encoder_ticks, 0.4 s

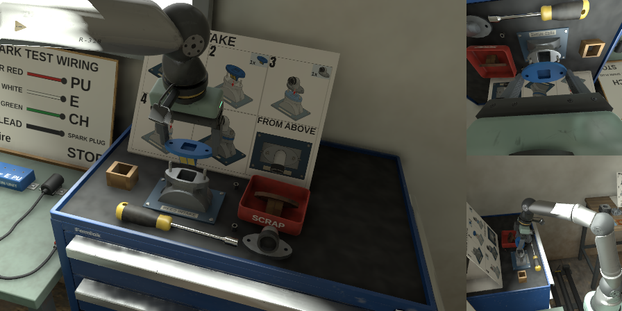R joints 5 11 -37 92 17 68 134, 467 -276 138, 26 -1 -97, 0 100 -1, 87. Torso joints 431. Camera -94 -447 522, 81 13 -57, 23 -97 11
2108,2177,1629,3098,2246,2817,3569,87,431

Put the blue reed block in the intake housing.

2061,2157,1630,3168,2173,2715,3619,77,431
